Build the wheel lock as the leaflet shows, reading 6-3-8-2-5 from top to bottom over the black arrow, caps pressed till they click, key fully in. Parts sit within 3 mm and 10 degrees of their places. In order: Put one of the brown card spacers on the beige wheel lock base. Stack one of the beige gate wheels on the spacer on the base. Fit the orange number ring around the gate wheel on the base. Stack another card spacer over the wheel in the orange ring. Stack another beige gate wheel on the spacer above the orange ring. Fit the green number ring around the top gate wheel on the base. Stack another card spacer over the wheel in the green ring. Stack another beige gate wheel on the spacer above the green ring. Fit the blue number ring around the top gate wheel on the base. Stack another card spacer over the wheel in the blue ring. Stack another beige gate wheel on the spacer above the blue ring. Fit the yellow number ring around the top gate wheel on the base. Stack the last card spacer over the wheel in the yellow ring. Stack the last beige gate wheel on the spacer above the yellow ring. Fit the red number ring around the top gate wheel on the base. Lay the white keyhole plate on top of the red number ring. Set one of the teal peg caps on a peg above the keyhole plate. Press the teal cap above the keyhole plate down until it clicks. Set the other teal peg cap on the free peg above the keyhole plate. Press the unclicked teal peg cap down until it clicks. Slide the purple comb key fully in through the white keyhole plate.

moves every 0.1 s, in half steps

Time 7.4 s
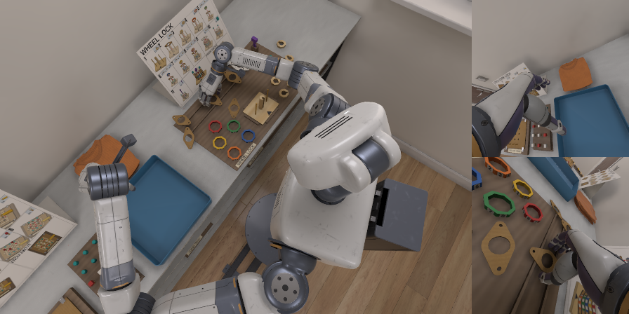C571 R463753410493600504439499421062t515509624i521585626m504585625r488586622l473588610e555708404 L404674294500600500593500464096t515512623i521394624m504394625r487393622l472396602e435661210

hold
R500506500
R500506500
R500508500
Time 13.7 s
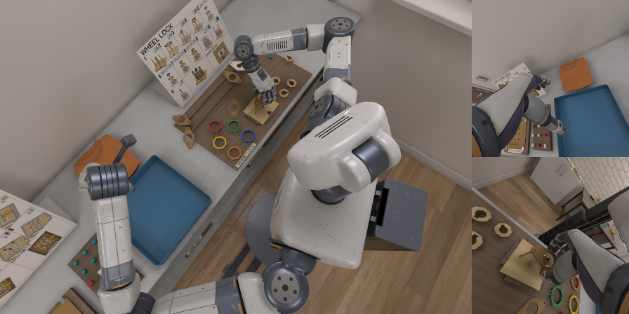C571 R518732398493599489580499440049t515515624i520579625m504579626r488573622l473576609e578673415 L404674294500600500593500464096t515512623i521394624m504394625r487393622l472396602e435661210

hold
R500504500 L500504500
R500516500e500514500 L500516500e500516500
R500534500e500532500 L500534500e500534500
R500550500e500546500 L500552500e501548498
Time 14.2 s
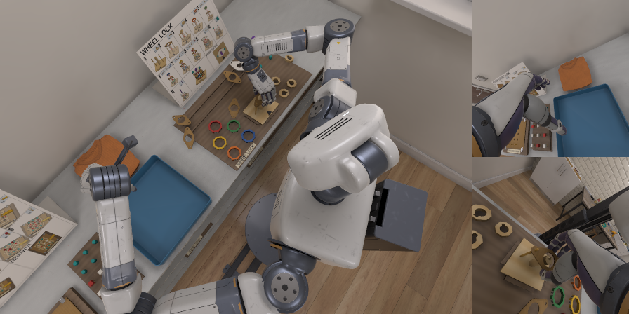C571 R518735398493599489580499440049t515515624i520579625m504579625r488573622l473576609e578675415 L404677294500600500593500464096t515512623i521394624m504394625r487393622l472396602e435664210

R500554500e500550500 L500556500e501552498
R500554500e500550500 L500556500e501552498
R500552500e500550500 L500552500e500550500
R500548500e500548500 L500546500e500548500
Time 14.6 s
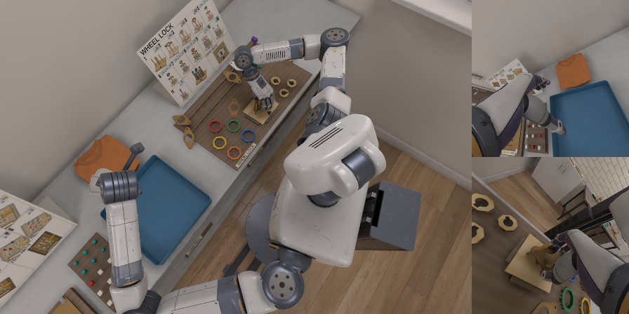C571 R518745398493599489580499440049t515515624i520579625m504579625r488573622l473576609e578685415 L404688294500600500593500464096t515512623i521394624m504394625r487393622l472396602e435674209

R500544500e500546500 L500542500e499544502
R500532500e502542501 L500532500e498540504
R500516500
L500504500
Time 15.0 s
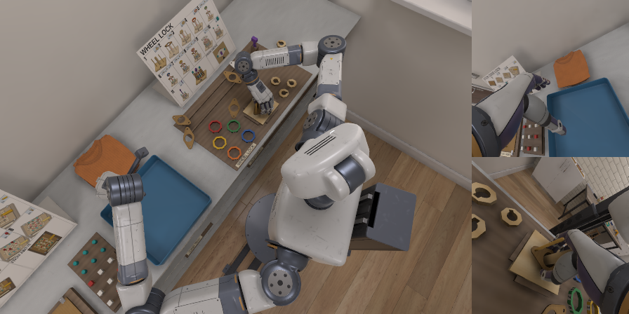C571 R518751398493599489580499440049t515515624i520579625m504579625r488573622l473576609e578693416 L404694294500600500593500464096t515512623i521394624m504394625r487393622l472396602e435681210

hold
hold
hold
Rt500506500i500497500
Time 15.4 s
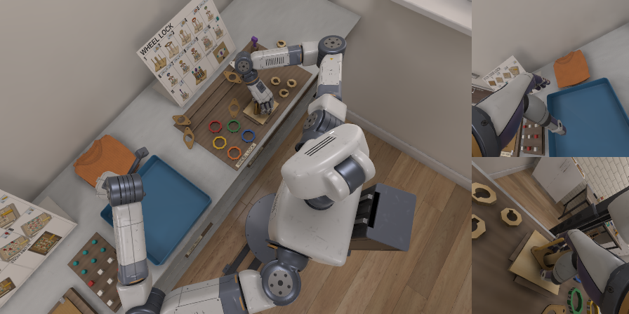C571 R518751398493599489580499440049t515515624i520579625m504579625r488573622l473576609e578692416 L404694294500600500593500464096t515512623i521394624m504394625r487393622l472396602e435681210

Rt500503500i500498500m500498500
Rt500499500i500501500m500501500
Rt500498500i500503500m500503500r500503500l500503500
Rt500496500i500505500m500505500r500505500l500505500
Rt500496500i500505500r500505500l500505500
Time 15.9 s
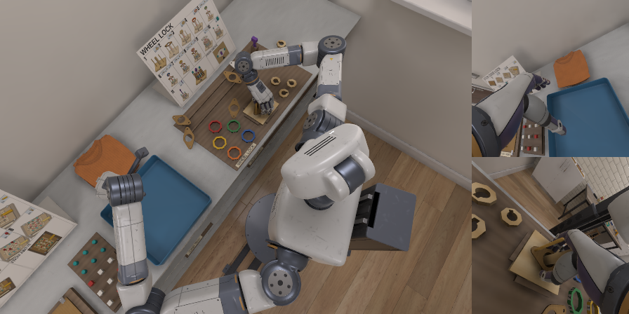C571 R518751398493599489580499440054t515512624i521582626m504582626r488576622l473578609e578692416 L404694294500600500593500464096t515512623i521394624m504394625r487393622l472396602e435681210

Ri500503500r500509500l500506500
hold
Rl500504500
Rl500503500
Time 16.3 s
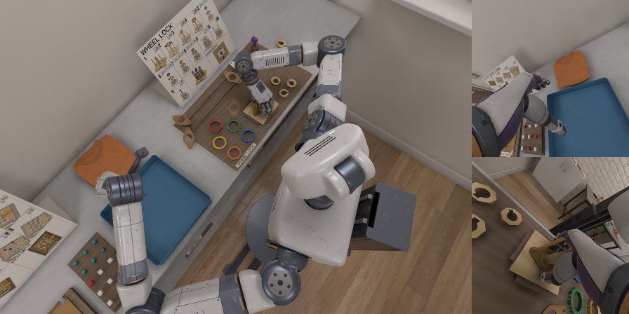C571 R518751398493599489580499440060t515509624i521584626m504584626r488584622l473586609e578692415 L404694294500600500593500464096t515512623i521394624m504394625r487393622l472396602e435681210

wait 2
L500498500
R500490500e500490500 L500490500e500488500
R500474500e500474500 L500474500e500472500
R500454500e500458500 L500456500e499458502
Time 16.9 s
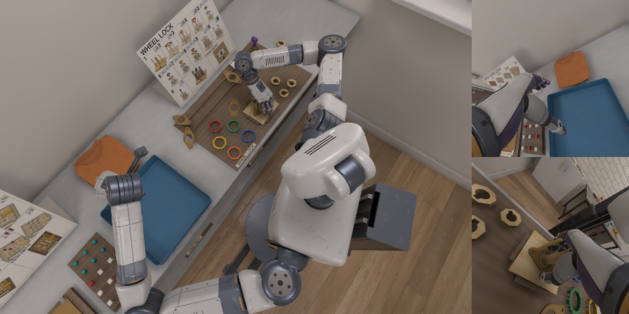C571 R518749398493599489580499440060t515509624i521584626m504584626r488584622l473587609e578691416 L404692294500600500593500464096t515512623i521394624m504394625r487393622l472396602e435679210

R500442500e502450501 L500442500e498450504
R500450500e500454500 L500448500e499454502
R500452500e500454500 L500450500e500452500
R500458500e500456500 L500458500e500456500
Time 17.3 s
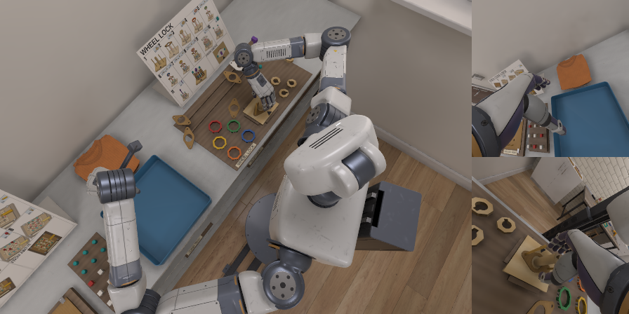C571 R518740398493599489580499440060t515509624i521584626m504584626r488584622l473587609e578682416 L404682294500600500593500464096t515512623i521394624m504394625r487393622l472396602e434670210

R500456500e500456500 L500458500e500456500
R500462500e500458500 L500462500e500460500
R500470500e498462499 L500470500e502464496
hold
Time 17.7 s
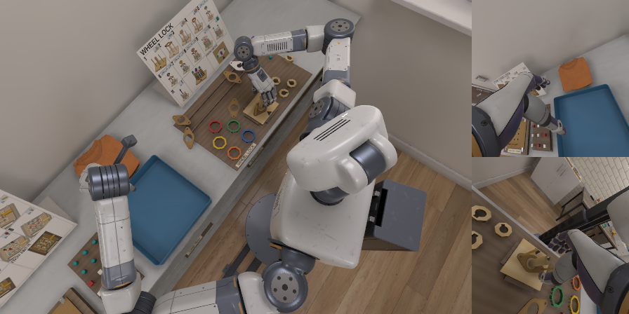C571 R518732398493599489580499440060t515509624i521584626m504584626r488584622l473587609e578674416 L404674294500600500593500464096t515512623i521394624m504394625r487393622l472396602e434662210

hold
hold
hold
hold
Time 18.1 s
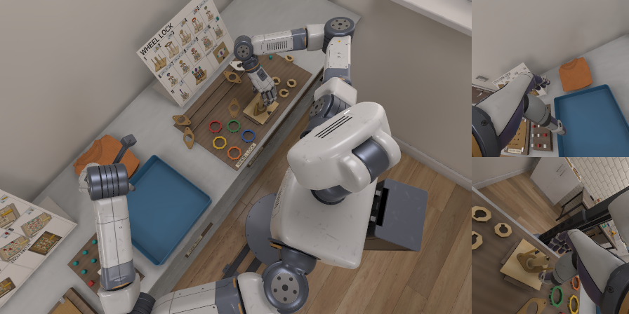C571 R518732398493599489580499440060t515509624i521584626m504584626r488584622l473587609e578673415 L404674294500600500593500464096t515512623i521394624m504394625r487393622l472396602e435661210

R503496503500510500500t500504500i500497500m500497500r500497500l500497500
R507490510500522500500i500499500m500499500
R511484520501540498500t500508500i500497500m500498500
R516478529501556498500t500502500i500499500
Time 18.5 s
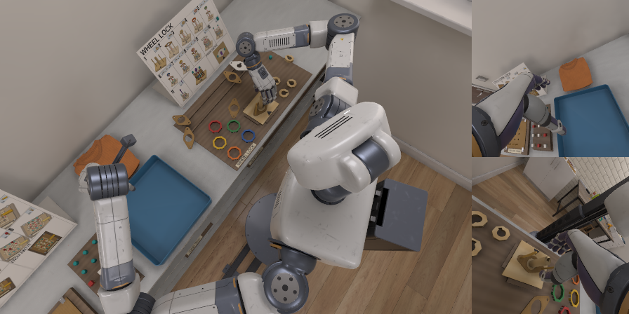C571 R519730400492599490572499430054t515514624i521583626m504582626r488582622l473584610e581668415 L404674294500600500593500464096t515512623i521394624m504394625r487393622l472396602e435661210

R520476538502574496500t500505500i500496500m500497500
R524478544502588496500t500497500i500499500m500499500
R528482550502602495500
R531488553502610495500
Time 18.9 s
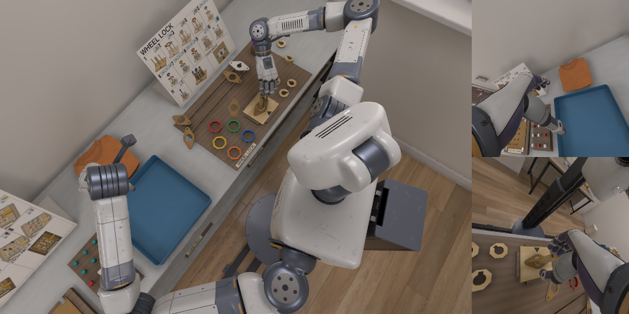C571 R523726408491600496526498403052t515514624i521580626m504581626r488582622l473584609e588648412 L404674294500600500593500464096t515512623i521394624m504394625r487393622l472396602e435661210

R531492558501616494500
R530498560500618496500
R531500562498620495500e554458458
R530504560498616495500e569492458
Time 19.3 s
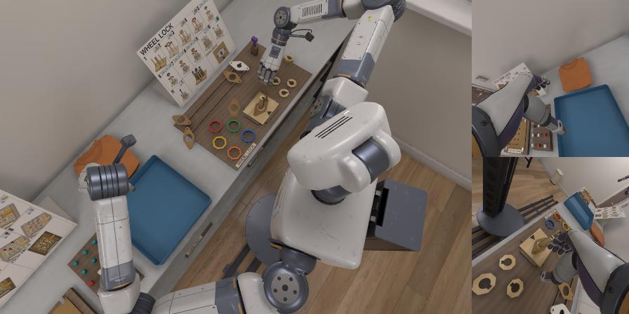C571 R529726419496600502452500412053t515513624i521581626m504581626r488582622l473584609e595632405 L404674294500600500593500464096t515512623i521394624m504394625r487393622l472396602e435661210

R530522555495610496500e574520463
R526548549495600496500e561534472
R523578541496586498500e543548486
R516594533496572498500e524556500
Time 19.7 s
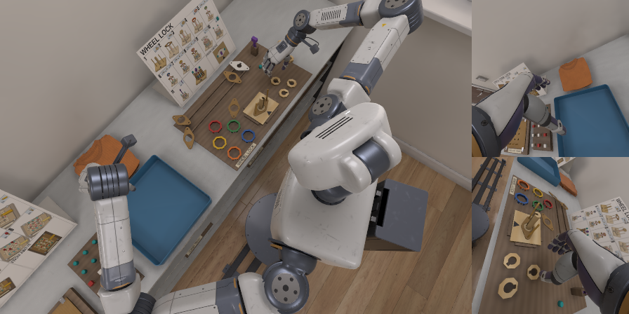C571 R535733429499600500408500462053t515513624i521581626m504581626r488582622l473584609e607638400 L404674294500600500593500464096t515512623i521394624m504394625r487393622l472396602e435661210

R511588525498552499500e513554506
R508570517500534500500e506540505
R503540508500516500500e503524503
hold
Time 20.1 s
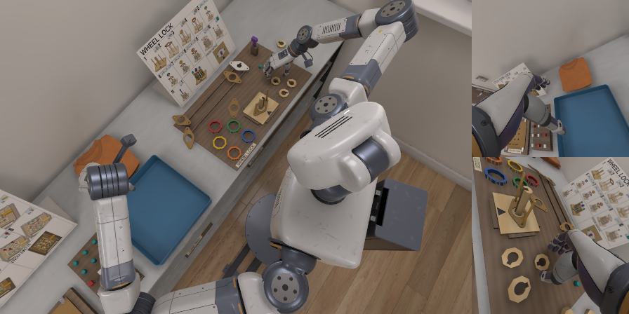C571 R536747433500600499401500488053t515513624i521581626m504581626r488582622l473584609e609646401 L404674294500600500593500464096t515512623i521394624m504394625r487393622l472396602e435661210

hold
L500500500
hold
R500502500503500499500
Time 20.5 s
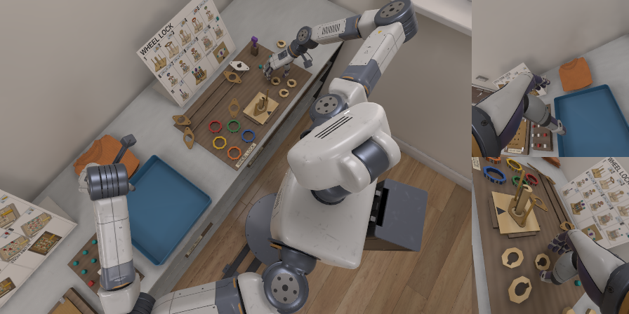C571 R536747433500600499401500488053t515513624i521581626m504581626r488582622l473584609e609646401 L404674294500600500593500464096t515512623i521394624m504394625r487393622l472396602e435661210

R498506499
R498510499e502510501
R499512497e504516500
R498512499e504516500
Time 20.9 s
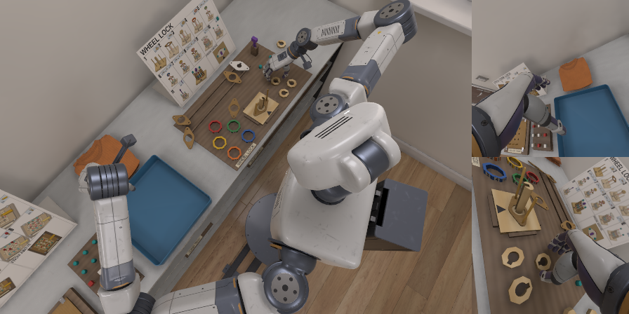C571 R536748432500600500401500488053t515513624i521581626m504581626r488582622l473584609e609648401 L404674294500600500593500464096t515512623i521394624m504394625r487393622l472396602e435661210

R500512500
R500512500
R500512500
R500512500
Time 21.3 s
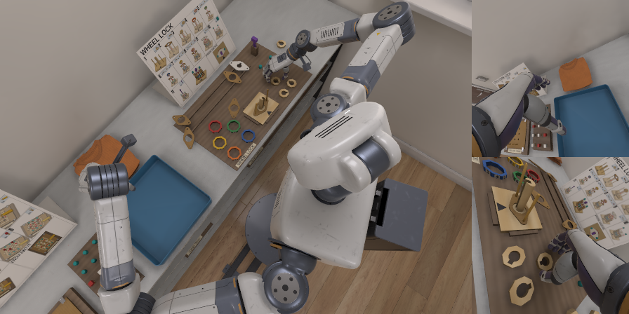C571 R536751432500600500401500488053t515513624i521581626m504581626r488582622l473584609e609649401 L404674294500600500593500464096t515512623i521394624m504394625r487393622l472396602e435661210

R500512500
R500510500
R500512500
R500510500
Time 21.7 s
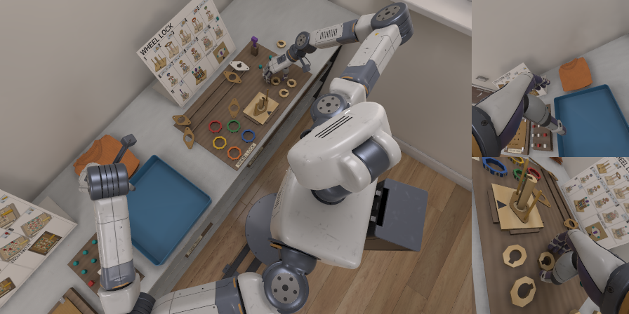C571 R536753432500600500401500488053t515513624i521581626m504581626r488582622l473584609e608650402 L404674294500600500593500464096t515512623i521394624m504394625r487393622l472396602e435661210

R500508500
R499506502
R500506500
R500506500
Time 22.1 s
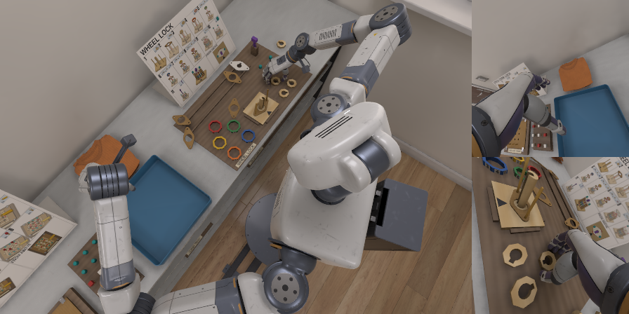C571 R536754433500600500401500488053t515513624i521581626m504581626r488582622l473584609e607651403 L404674294500600500593500464096t515512623i521394624m504394625r487393622l472396602e435661210

Re503510499
R500504500
R500500500
hold
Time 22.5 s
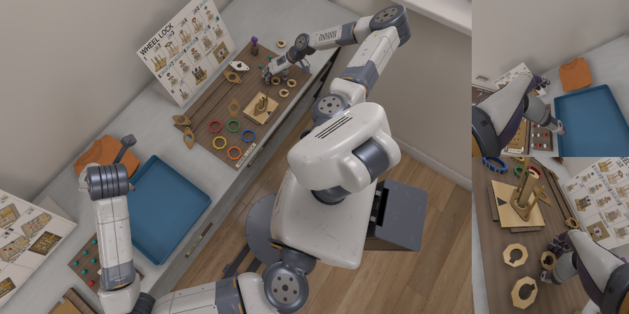C571 R536755432500600500401500488053t515513624i521581626m504581626r488582622l473584609e608652402 L404674294500600500593500464096t515512623i521394624m504394625r487393622l472396602e435661210

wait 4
Rt500504500i500497500m500496500r500496500l500498500
Rt500510500i500495500m500495500r500490500l500490500
Rt500505500i500495500m500495500r500495500
Rt500504500i500495500m500494500r500495500l500497500
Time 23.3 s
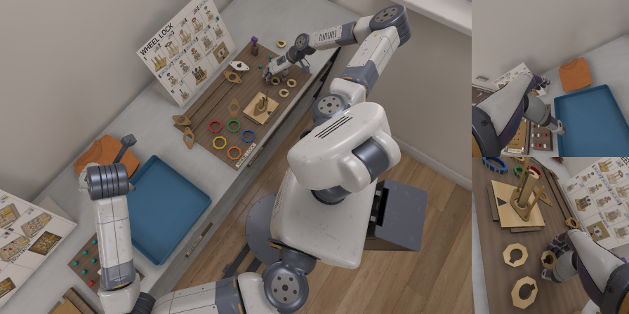C571 R536755432500600500401500488042t515519624i521576626m504576626r488574622l473576610e608652402 L404674294500600500593500464096t515512623i521394624m504394625r487393622l472396602e435661210

Rt500500499i500497500m500498500r500496500l500497500
R502500501t500504499m500500499
Rt501508499i500498499m500500499
hold
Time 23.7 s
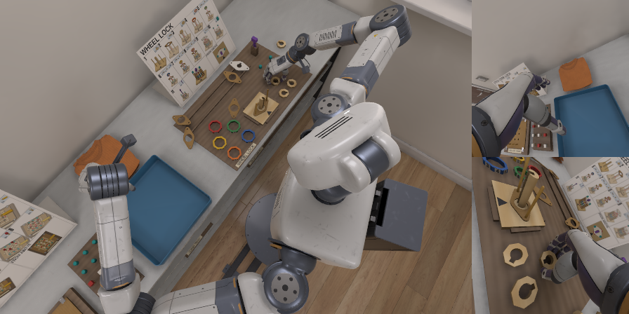C571 R536755432500600500401500488041t515520624i521575626m504575625r488571622l473573610e608652402 L404674294500600500593500464096t515512623i521394624m504394625r487393622l472396602e435661210

Ri500496500m500498500r500499500l500499500
Ri500495500m500497500
Rt500505499l500499500
Rt500506499i500495499r500499500l500499500
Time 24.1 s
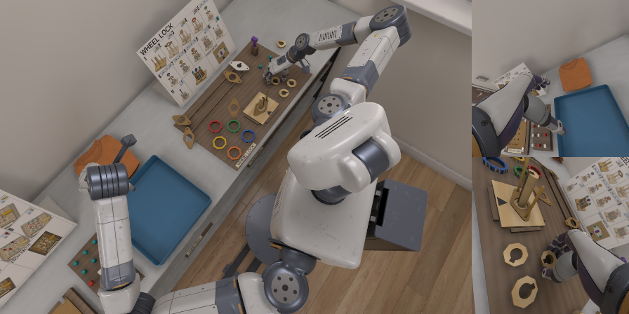C571 R536755433500600500401500488040t515521624i521575626m504575626r488570622l473572610e608652402 L404674294500600500593500464096t515512623i521394624m504394625r487393622l472396602e435661210

R496492494
R491470481e502474495
R480436461e514454482
R468398435500498500500e523428469
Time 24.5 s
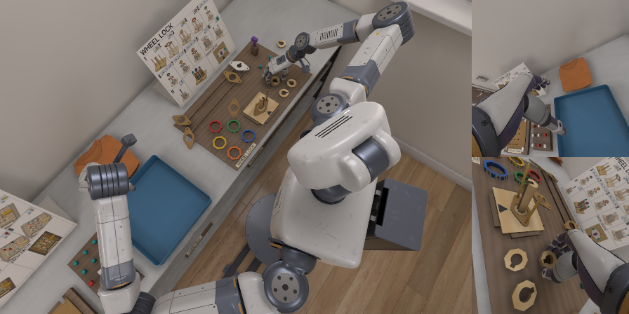C571 R535750429500600500401500488040t515520624i521574625m504575625r488569622l473571610e609648401 L404674294500600500593500464096t515512623i521394624m504394625r487393622l472396602e435661210

R456372412e522412460
R450364397
R448384391498498499500
R450438397
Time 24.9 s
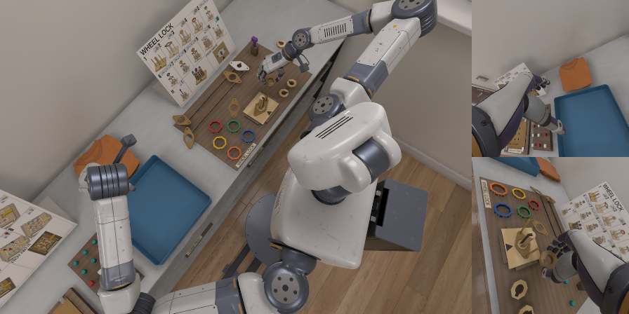C571 R526726412500600501401501487040t515520624i521574625m504575625r488569622l473571610e611631393 L404674294500600500593500464096t515512623i521394624m504394625r487393622l472396602e435661210

R454494412498498499500
R464534434
R475542458
R488530477
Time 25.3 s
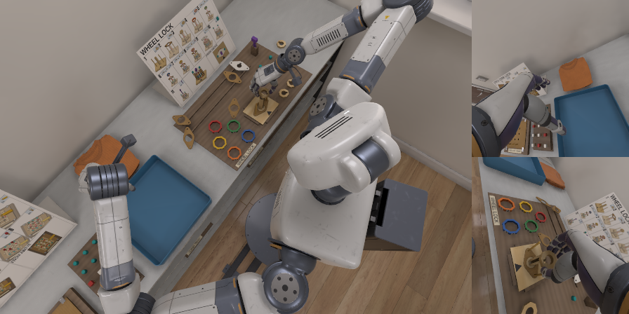C571 R519728398501600500401501486040t515520624i521574625m504575625r488569622l473571610e602624398 L404674294500600500593500464096t515512623i521394624m504394625r487393622l472396602e435661210

hold
hold
hold
hold
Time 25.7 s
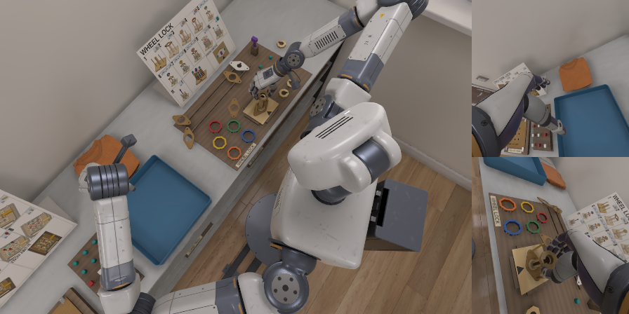C571 R518729397501600500401501486040t515520624i521574625m504575625r488569622l473571610e600624399 L404674294500600500593500464096t515512623i521394624m504394625r487393622l472396602e435661210

hold
hold
hold
R500502500
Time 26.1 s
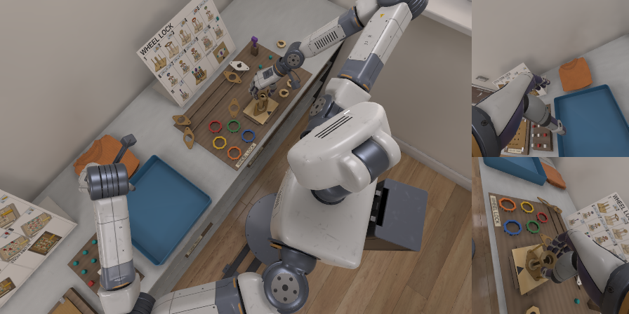C571 R518729397501600500401501486040t515520624i521574625m504575625r488569622l473571610e600624399 L404674294500600500593500464096t515512623i521394624m504394625r487393622l472396602e435661210

R497504501
R497506501499500502500
R497506501
R500506500
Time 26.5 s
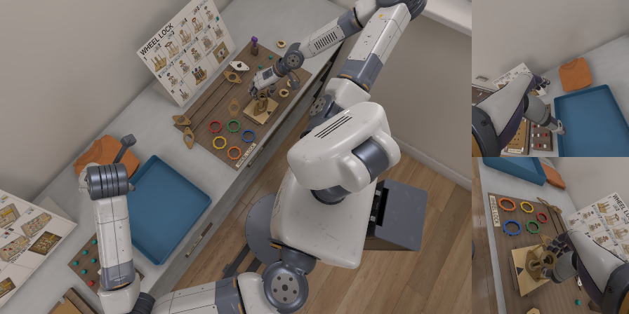C571 R518730397500600500401500486040t515520624i521574625m504575625r488569622l473571610e600625399 L404674294500600500593500464096t515512623i521394624m504394625r487393622l472396602e435661210

R500508500
R500508500
R499510502
R499514502
